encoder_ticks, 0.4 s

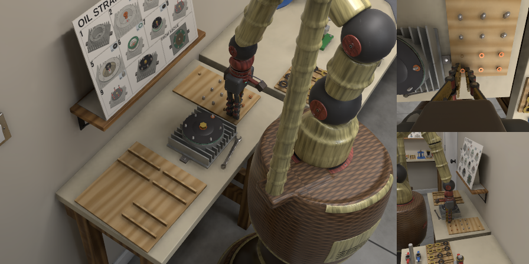R joints -10 -8 62 108 0 17 -17, 367 60 31, 0 0 -100, 45 -89 0, 11. Torso joints 262. Camera -601 755 1329, 56 -32 -77, -47 -88 3
1935,1961,2752,3282,2050,2242,1856,11,262

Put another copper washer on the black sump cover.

1933,1951,2743,3290,2049,2254,1872,8,262
